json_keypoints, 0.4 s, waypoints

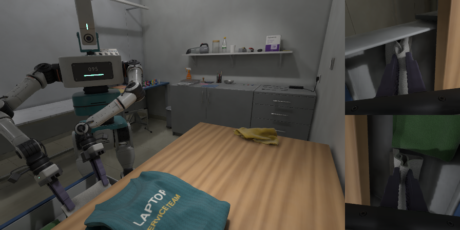R 609 -157 766, 36 39 -85, -72 -46 -52, 11. L 518 -29 767, 50 21 -84, 68 51 53, 13. Base. Camera 1287 0 1299, -88 35 -31, 38 92 -3
{"right": {"points": [566.2, -203.9, 867.6, 620.2, -149.3, 774.1, 597.7, -163.8, 757.9]}, "left": {"points": [458.6, -53.2, 867.8, 529.7, -20.0, 775.6, 507.3, -37.1, 758.1]}, "base": [0.0, 0.0, 0.000]}

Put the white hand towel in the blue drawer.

{"right": {"points": [560.2, -209.5, 852.3, 599.0, -163.7, 747.6, 579.4, -176.8, 737.7]}, "left": {"points": [451.3, -56.0, 852.7, 509.0, -34.2, 748.9, 488.6, -49.4, 738.1]}, "base": [-0.2, 0.0, 0.000]}
